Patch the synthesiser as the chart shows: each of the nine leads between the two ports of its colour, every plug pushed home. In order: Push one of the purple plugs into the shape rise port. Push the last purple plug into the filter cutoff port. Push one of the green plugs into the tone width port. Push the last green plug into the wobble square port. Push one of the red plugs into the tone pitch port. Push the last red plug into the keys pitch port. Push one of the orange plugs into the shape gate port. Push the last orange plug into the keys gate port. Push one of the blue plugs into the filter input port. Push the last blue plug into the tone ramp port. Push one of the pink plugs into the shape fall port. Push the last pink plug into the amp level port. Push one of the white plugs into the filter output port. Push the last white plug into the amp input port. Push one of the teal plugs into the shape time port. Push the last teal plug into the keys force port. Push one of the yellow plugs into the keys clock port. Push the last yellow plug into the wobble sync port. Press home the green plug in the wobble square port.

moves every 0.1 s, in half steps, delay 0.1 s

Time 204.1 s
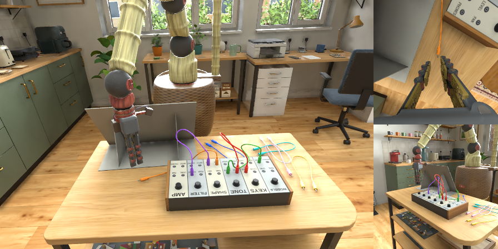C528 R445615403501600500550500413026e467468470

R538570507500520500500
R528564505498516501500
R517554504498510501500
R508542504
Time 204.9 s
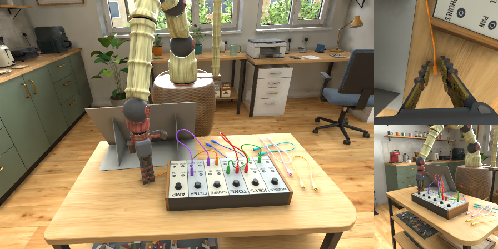C528 R453636403500600500536500407025e469480461

R501502504502500499490
R501502504502500499490
R500502506500500500490
hold
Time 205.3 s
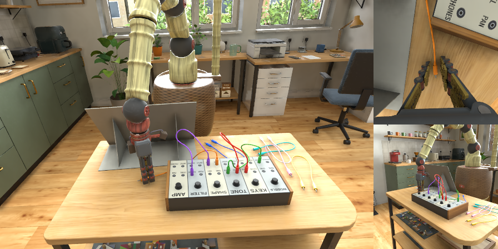C528 R453636403501600500536500407025e469480461

R500502506503500500487
hold
hold
hold
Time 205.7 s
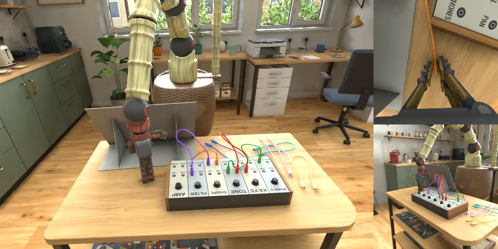C528 R453636403500600500536500407015e469480461

hold
hold
hold
R500482506500500500504
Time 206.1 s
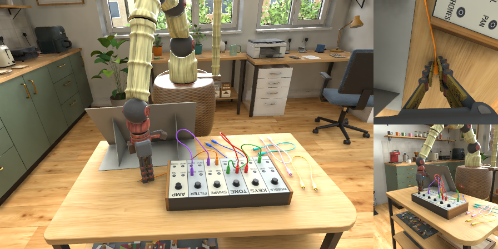C528 R453636403500600500536500407011e469480461

R501460507
R503428503500496497500
R510408505502490496500
R518396509503478495500
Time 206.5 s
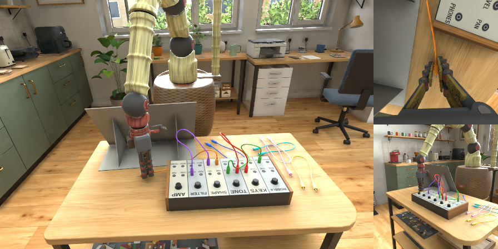C528 R454629404501600500537500407010e470475465

R527392514507466489500
R534388516510456487500
R537386513511450485500
R540388516514448486500
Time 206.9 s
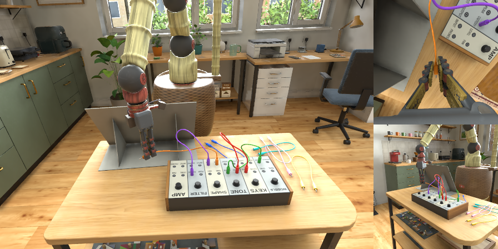C528 R458607406506600503556499417011e473462474

R541388515515444487500
R543390514518438487500
R547396512521430488500
R553408510525422489500
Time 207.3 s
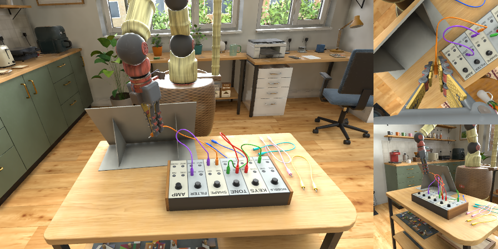C528 R467584409510598517585500447011e478453480

R558422506529416491500
R562440502530414495500
R564456498530414501500
R567470496529414507500
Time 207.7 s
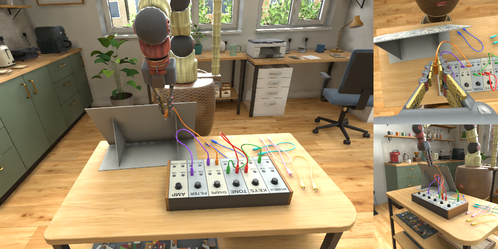C528 R479568410499593538600500502011e486453476

R569480494527414511500
R572488492524414513500
R576492491523414518500
R578498490520414520500
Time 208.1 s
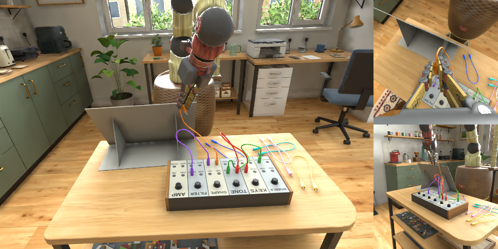C528 R493564409466583545580500560011e503458470

R580504490517414523500
R584516492511416525500
R589526493506416526500
R588540496501416526500
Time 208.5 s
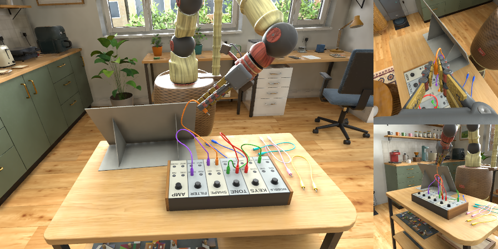C528 R511566406431569522530500595011e523461473

R588554499498416525500
R584568500495420522500
R579578501494426521500
R571584503491434518500
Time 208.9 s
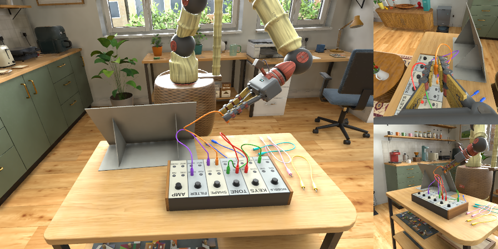C528 R528575405419555481477500597011e540466482

R559586505490440513500
R541584502491454508500
R521582500494470505500
R505574496496484501500
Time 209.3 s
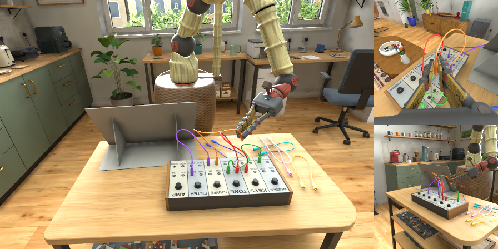C528 R544595406431542440434500575011e551476485

R496566493497492500500
R490554495
R489542496
R492522499
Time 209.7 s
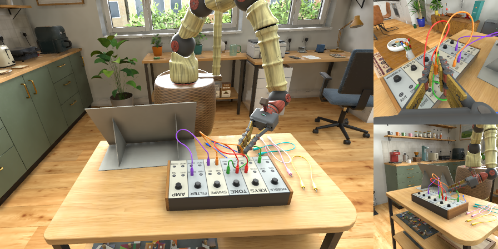C528 R545609404436539435429500570011e556487482

hold
hold
hold
hold
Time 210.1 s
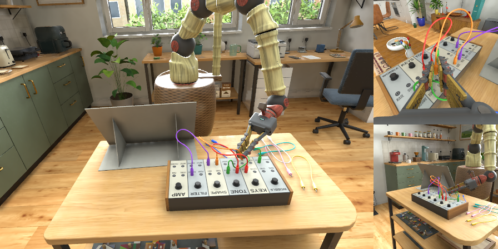C528 R544613404436540434429500570011e556490481

hold
hold
R496496501
hold
hold
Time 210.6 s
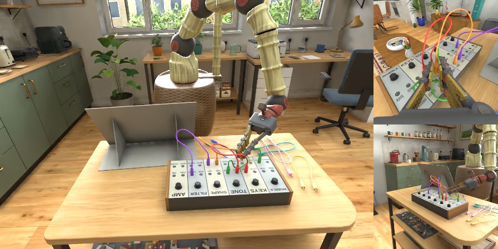C528 R544613404436540435429500570011e556490480

hold
hold
R497504503
R498512501
R498514501
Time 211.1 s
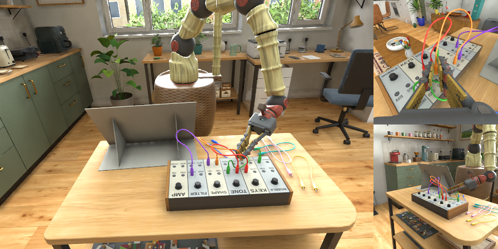C528 R544613404436540435429500570011e556490480

R498512501
hold
hold
hold
hold
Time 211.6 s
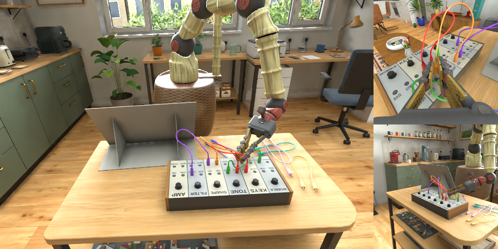C528 R544616403436540435429500570011e557493479

R498498501
hold
R498500501
R500502503
R500504503
R503506503502498499500
R504506505505498496500
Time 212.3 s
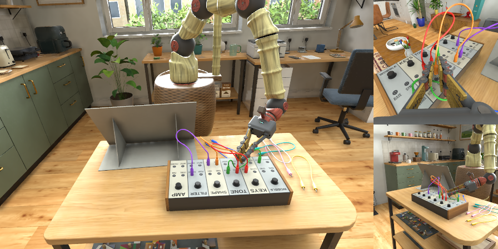C528 R544616403435539434429500570011e557493479

R504506507508500491500
R504506507516500484500
R504506507522500479500
R502500506523500475500
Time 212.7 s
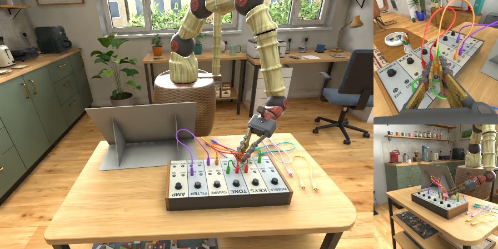C528 R544616404438547437428499570011e556490480

R502500506523500475500
R505500506523500475500
R506500508523500475500
R506500508523500475500
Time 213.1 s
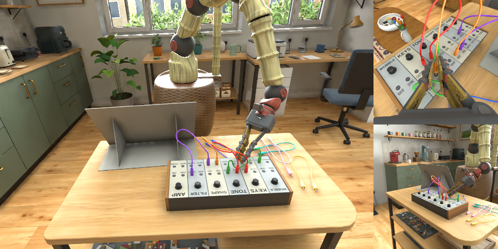C528 R544616404447566447429499570011e548480479

R504500507525500474500
R501500504525500474500
R500498503523500475500
R498496501523500475500
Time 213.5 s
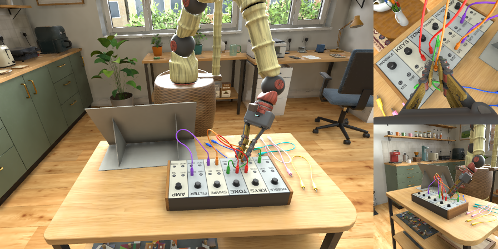C528 R545616404458580458428499570011e541472478

R500496503522500476500
R500494503514500483500
hold
hold
